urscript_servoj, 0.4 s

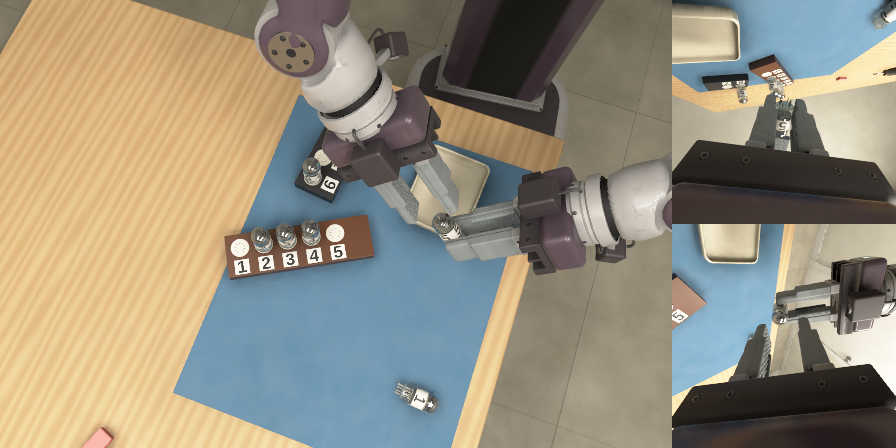R joints 14 30 31 97 77 43 -92, 480 -143 167, 28 62 -73, -25 78 57, 35. L joints -16 33 63 57 101 45 -173, 493 -96 114, 23 -78 -58, 94 2 35, 21. Torso joints 817. Camera 690 -184 756, -27 -7 -96, -24 97 -1
servoj([0.2509, 0.5295, 0.5408, 1.6987, 1.3390, 0.7584, -1.6104]) # right
rq_move(161) # right
servoj([-0.2790, 0.5782, 1.1017, 0.9931, 1.7620, 0.7801, -3.0162]) # left
rq_move(198) # left
set_torso([0.817])

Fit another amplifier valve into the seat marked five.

servoj([0.2502, 0.5504, 0.5439, 1.6921, 1.3575, 0.7545, -1.6360]) # right
servoj([-0.2797, 0.5990, 1.1025, 0.9778, 1.7689, 0.7810, -3.0254]) # left
rq_move(214) # left
set_torso([0.823])
